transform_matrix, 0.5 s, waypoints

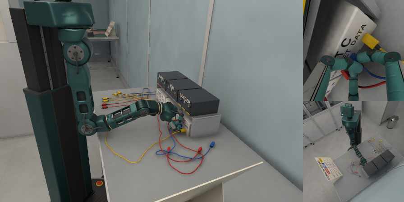R 427 308 28, 45 50 -74, -50 -54 -67, 11, tips 0 10 126, 14 8 139, -13 7 139. Base. Camera 738 -586 596, -43 80 -42, 87 49 3
matrix: 0.738 -0.504 0.450 0.427 -0.675 -0.543 0.499 0.308 -0.007 -0.672 -0.741 0.028; gripper: 0.011; thumb: 0.000 0.010 0.126; index: 0.014 0.008 0.139; middle: -0.013 0.007 0.139
base: 0.000 0.000 0.000

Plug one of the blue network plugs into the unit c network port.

matrix: 0.737 -0.500 0.455 0.421 -0.676 -0.539 0.503 0.300 -0.006 -0.678 -0.735 0.026; gripper: 0.000; thumb: 0.000 -0.004 0.135; index: 0.007 0.004 0.134; middle: -0.006 0.004 0.133
base: 0.000 0.000 -0.001
